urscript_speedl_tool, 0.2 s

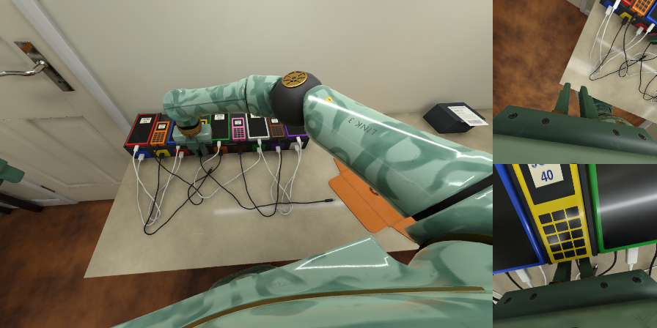R -167 474 369, 0 100 2, 100 0 8, 15. L -397 232 132, 0 100 1, 96 -1 28, 18. Base. Camera 1267, 0 83 56, 100 0 0

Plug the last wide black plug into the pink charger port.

speedl(in_tool([0.000, 0.000, 0.000, 0.00, 0.00, 0.00]), a=5) # right
rq_move(186) # right
speedl(in_tool([0.000, 0.000, 0.000, 0.00, 0.00, 0.00]), a=5) # left
rq_move(214) # left
set_base([0.000, 0.000, 0.00])
